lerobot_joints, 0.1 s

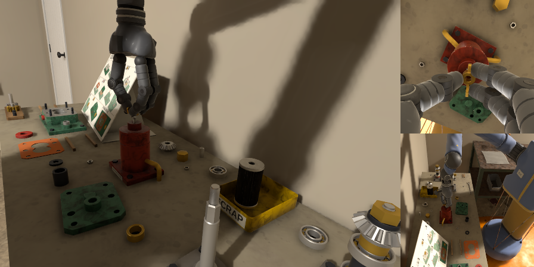R joints 120 29 -118 105 -71 22 -106, 752 -125 1025, 0 0 -100, -1 -100 0, 7, tips 0 -17 177, 15 13 178, -15 12 178. Torso joints 645. Base. Camera 329 -504 1163, 85 40 -34, 44 -89 7
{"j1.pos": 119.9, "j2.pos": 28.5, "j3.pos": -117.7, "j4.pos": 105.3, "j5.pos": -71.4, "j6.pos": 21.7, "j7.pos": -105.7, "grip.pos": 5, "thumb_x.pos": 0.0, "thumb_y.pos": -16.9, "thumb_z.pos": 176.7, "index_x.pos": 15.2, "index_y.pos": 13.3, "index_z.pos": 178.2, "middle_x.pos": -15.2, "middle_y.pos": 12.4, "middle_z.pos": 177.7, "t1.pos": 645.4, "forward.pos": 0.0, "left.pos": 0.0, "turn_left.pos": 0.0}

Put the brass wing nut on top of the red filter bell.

{"j1.pos": 119.5, "j2.pos": 28.2, "j3.pos": -117.9, "j4.pos": 105.0, "j5.pos": -71.5, "j6.pos": 21.6, "j7.pos": -105.7, "grip.pos": 0, "thumb_x.pos": 0.0, "thumb_y.pos": -13.8, "thumb_z.pos": 175.5, "index_x.pos": 15.2, "index_y.pos": 9.6, "index_z.pos": 177.0, "middle_x.pos": -15.2, "middle_y.pos": 10.2, "middle_z.pos": 176.9, "t1.pos": 645.5, "forward.pos": 0.0, "left.pos": 0.0, "turn_left.pos": 0.0}
